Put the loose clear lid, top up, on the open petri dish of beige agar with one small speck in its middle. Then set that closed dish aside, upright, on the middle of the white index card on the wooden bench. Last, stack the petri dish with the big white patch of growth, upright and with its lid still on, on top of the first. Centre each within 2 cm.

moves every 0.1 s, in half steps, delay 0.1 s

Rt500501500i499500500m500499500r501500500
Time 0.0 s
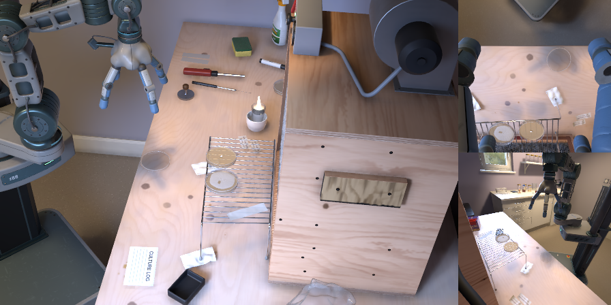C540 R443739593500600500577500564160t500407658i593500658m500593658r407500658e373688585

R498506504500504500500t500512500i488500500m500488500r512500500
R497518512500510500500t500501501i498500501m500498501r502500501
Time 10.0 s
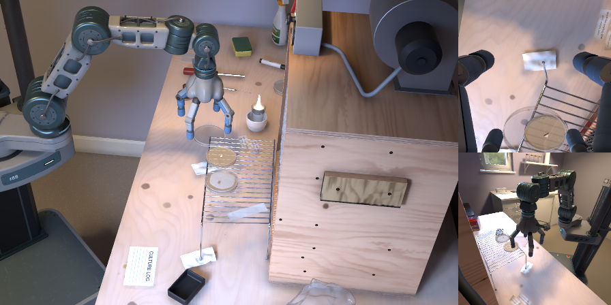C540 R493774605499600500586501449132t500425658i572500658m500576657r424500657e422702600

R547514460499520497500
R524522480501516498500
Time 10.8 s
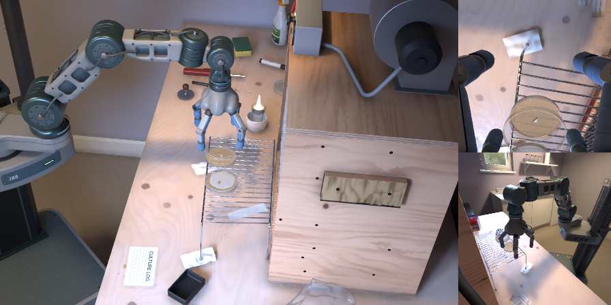C540 R500777599500600500579500439132t500425658i572500658m500576657r424500657e428707598

hold
R501504503
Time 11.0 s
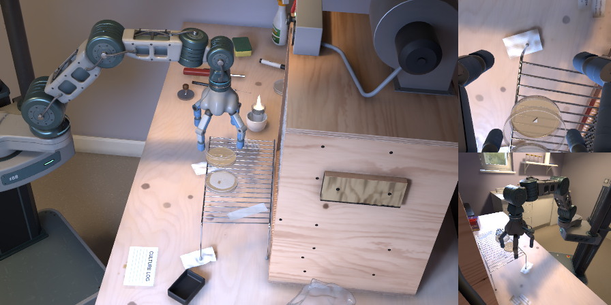C540 R500777599500600500579500439132t500425658i572500658m500576657r424500657e427707598

R501512503
R501518503
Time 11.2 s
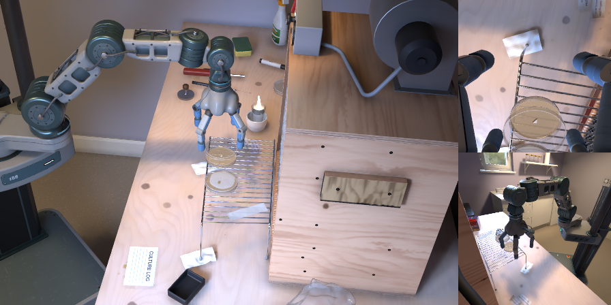C540 R500778599500600500579500439132t500425658i572500658m500576657r424500657e428707598

R502520501
R500516500
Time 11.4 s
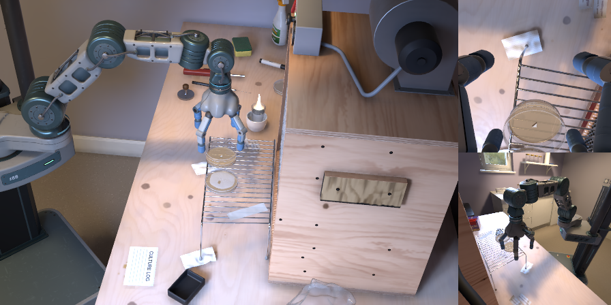C540 R500780600500600500579500439132t500425658i572500658m500576657r424500657e428707599

R500512500
Rt500499500i502500500m500499501r501500501
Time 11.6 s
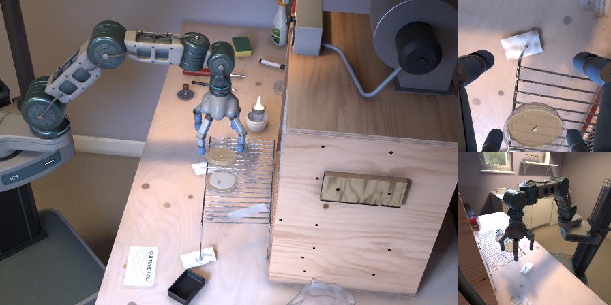C540 R500782600500600500579500439132t500425658i572500658m500576657r424500657e428708599

Rt500496500i505500500m500502501r498500501
Rt500494500i508500500m500505500r495500500
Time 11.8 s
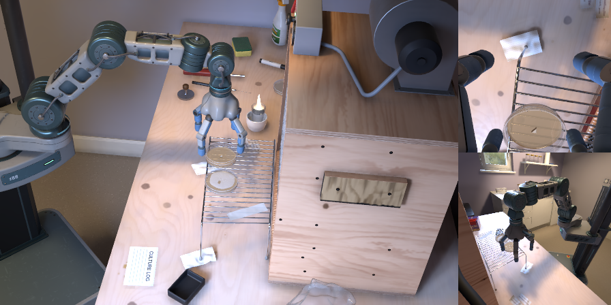C540 R500782600500600500579500439133t500424658i573500658m500576657r424500657e428708599

Ri508500500m500505500r495500500
Ri505500500m500504500
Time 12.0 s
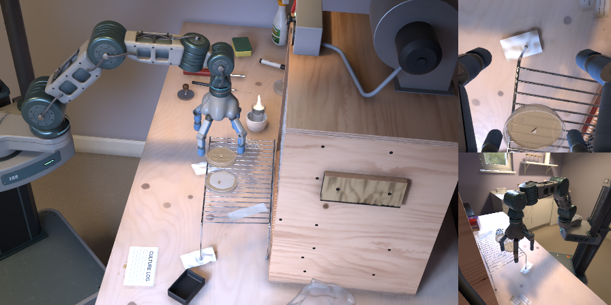C540 R500782600500600500579500439141t500420658i579500658m500579658r421500658e428708599

hold
hold
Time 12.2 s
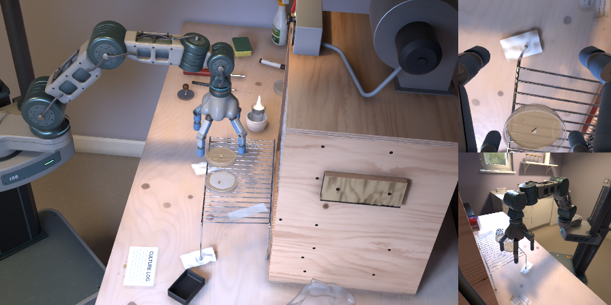C540 R500782600500600500579500439143t500419658i581500658m500581658r419500658e428708599

hold
R501502492
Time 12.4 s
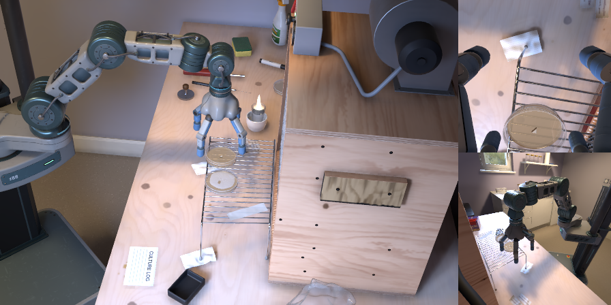C540 R500782600500600500579500439144t500419658i581500658m500582658r419500658e428708599

R502502481
R504504467
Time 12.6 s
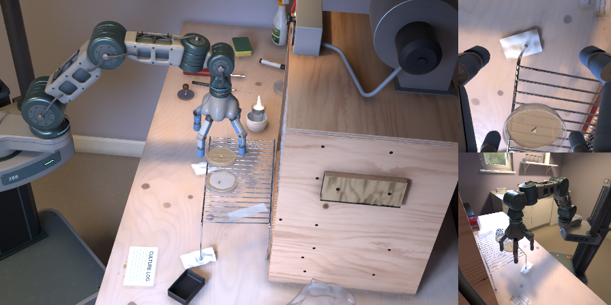C540 R500782599500600500579500439144t500419658i581500658m500582658r419500658e428708598

R504506458t500504500i496500500m500495500r505500500
R505506454
